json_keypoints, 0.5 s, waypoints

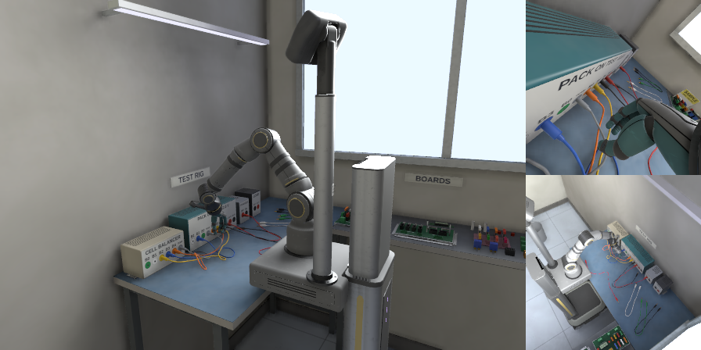R 485 -53 83, 10 7 -99, -1 -100 -7, 20, tips 13 23 105, 18 56 106, 3 56 106. Base. Camera -375 999 625, 50 -84 -22, -86 -51 -2
{"arm": {"points": [472.5, -61.1, 202.2, 484.8, -32.9, 84.5, 484.6, -72.7, 81.7], "thumb": [13.1, 23.2, 104.6], "index": [18.0, 55.8, 105.6], "middle": [3.2, 55.7, 105.6]}, "base": [0.0, 0.0, 0.000]}

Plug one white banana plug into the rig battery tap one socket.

{"arm": {"points": [438.2, -252.3, 220.9, 442.3, -223.6, 102.6, 455.1, -262.5, 100.7], "thumb": [13.0, 23.0, 104.6], "index": [17.9, 56.0, 105.8], "middle": [3.1, 55.5, 105.6]}}
